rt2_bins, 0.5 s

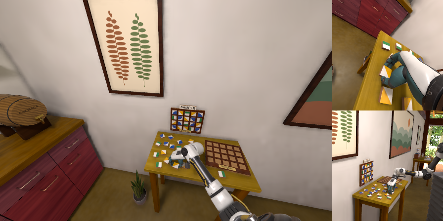R 458 -299 17, 0 1 -100, 75 66 0, 33, tips 15 24 124, 24 71 125, 7 72 125, -10 40 60, -21 40 54. Base. Camera 72 -43 730, 77 -37 -52, -43 -90 0

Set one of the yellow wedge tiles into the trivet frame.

0 129 118 153 127 127 112 207 128 129 128 128 128 128 128 128 128 127 130 126 127 128 126 128 128 128
